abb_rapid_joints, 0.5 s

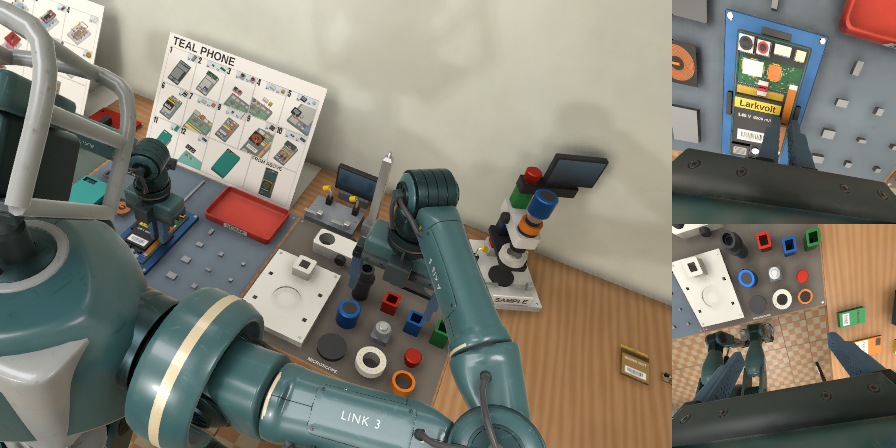R joints 5 105 17 122 -65 100 -144, 309 -368 1052, 0 0 -100, 0 -100 0, 110. L joints 90 40 -107 113 -97 75 -106, 400 142 816, 0 0 -100, 0 -100 0, 12. Torso joints 338. Base. Camera -194 -404 1675, 68 19 -71, 40 -91 14
T_ROB_R: MoveAbsJ [5.1,104.9,17.3,122.4,-65.1,100.1,-143.8], vmax, fine, tool0;
T_ROB_R: g_MoveTo 110.0;
T_ROB_L: MoveAbsJ [89.9,39.8,-106.8,112.7,-96.9,74.7,-106.4], vmax, fine, tool0;
T_ROB_L: g_MoveTo 11.8;
Set_torso [337.7];
Set_base [0.0,0.0,0.0];

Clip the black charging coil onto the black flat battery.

T_ROB_R: MoveAbsJ [5.0,104.9,17.2,122.5,-65.1,100.0,-143.7], vmax, fine, tool0;
T_ROB_L: MoveAbsJ [91.0,41.0,-106.1,113.2,-95.7,75.6,-107.4], vmax, fine, tool0;
T_ROB_L: g_MoveTo 11.7;
Set_base [-0.2,0.2,0.0];
